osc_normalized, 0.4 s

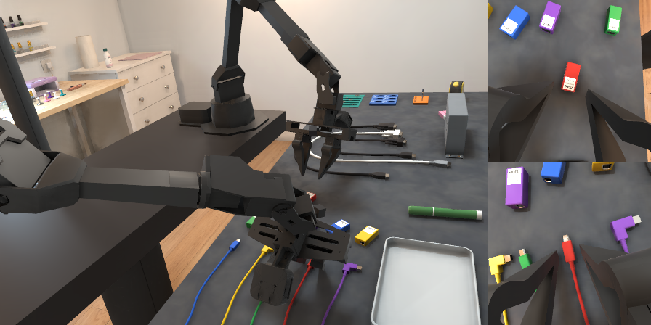R 493 -8 792, -1 44 -90, 100 -1 -2, 26. L 418 209 842, -7 -41 -91, -99 17 0, 38. Camera 695 -472 1225, -50 76 -42, 86 49 -13

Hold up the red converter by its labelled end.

[0.000, 0.000, 0.000, 0.000, 0.000, 0.000, 0.22, 0.000, 0.008, -0.013, -0.004, -0.001, 0.009, -0.15]
